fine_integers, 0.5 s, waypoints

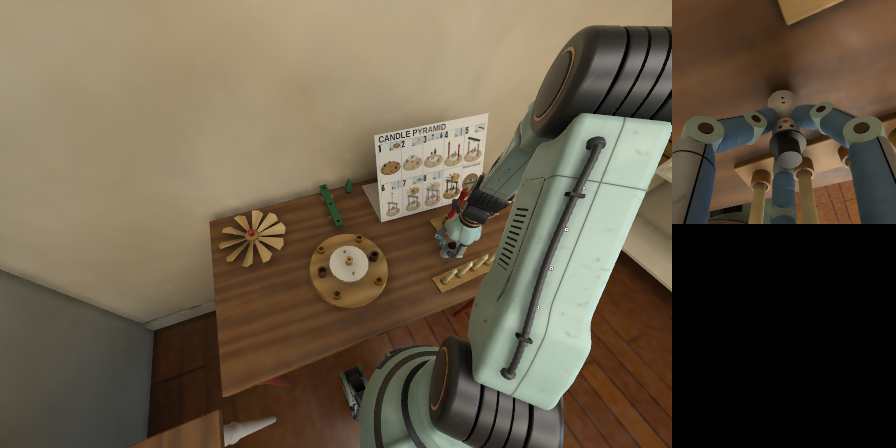R 288 -283 45, -1 0 -100, -76 -64 1, 14, tips 0 -13 145, 14 7 146, -14 7 146. Base. Camera 40 186 725, 55 -19 -82, -33 -94 0
28812,-28343,4490,28445,-13215,-115,1366,0,-1321,14525,1403,740,14585,-1352,742,14606,0,0,0

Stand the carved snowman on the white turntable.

28754,-28387,7607,28444,-13216,-116,0,0,-415,14117,-6,-8,13787,62,-53,13802,-21,25,-1
